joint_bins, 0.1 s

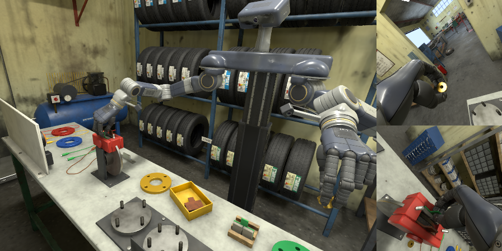R joints 82 70 -78 91 47 -68 4, 500 -512 1030, -3 -35 -94, 100 -7 0, 0, tips 15 40 124, 23 54 125, 6 54 125, -10 43 56, -22 42 51. L joints 61 76 -74 105 33 -65 50, 603 290 1153, 44 7 -90, -89 -12 -45, 19, tips 15 -30 124, 23 -64 125, 6 -63 125, -10 -43 56, -22 -42 51. Torso joints 645. Base. Camera 983 219 1379, -80 -49 -34, -53 84 5

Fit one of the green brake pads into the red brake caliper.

128 128 128 128 128 128 128 0 128 124 130 128 130 129 128 130 129 128 128 128 128 128 128 128 128 128 128 128 128 128 10 128 128 128 128 128 128 128 128 128 128 128 128 128 128 128 128 128 128 128
